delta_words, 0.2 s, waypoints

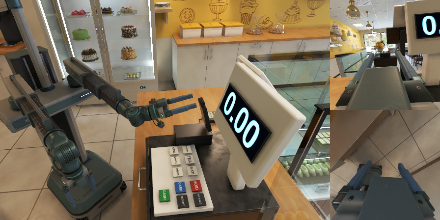R -341 718 477, 0 100 0, -64 0 -77, 80. L 96 422 697, 97 -24 8, 8 -1 -100, 66. Camera 1654, -1 55 83, 100 3 0

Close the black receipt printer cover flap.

R right 0 L right 10 up 2 away 1 tipaway 0 close 10
